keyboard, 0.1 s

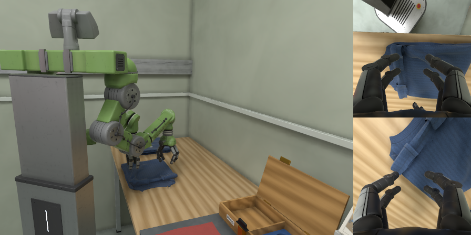R -42 543 1300, 0 100 -3, -91 1 41, 54, tips 19 -35 147, 18 35 147, -18 35 147, -18 -35 147. L -229 543 1228, 1 100 -2, -35 2 94, 54, tips 18 35 147, 18 -35 147, -18 -35 147, -18 35 146. Base. Camera 650, 0 22 98, 100 -2 0

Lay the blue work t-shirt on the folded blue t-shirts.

R> a2 r1 w7 q4 x1 L> a2 r2 w7 k1 x1
